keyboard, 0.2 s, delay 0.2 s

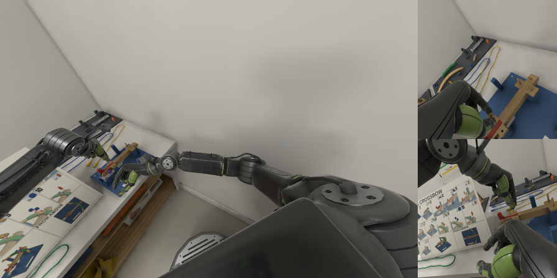R -333 510 199, -55 44 -71, -79 -2 61, 10, tips 15 29 124, 15 64 126, 7 43 74, -10 40 66, -21 39 60. L -440 505 334, 11 99 -2, 67 -9 -74, 0, tips 15 -37 125, 16 -57 126, 7 -44 68, -10 -41 60, -22 -40 54. Base. Head -24 49. Camera 625, 0 75 66, 100 0 0

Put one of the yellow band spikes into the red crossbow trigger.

R> x1 L> a1 f1 s1 i7 q2 l4
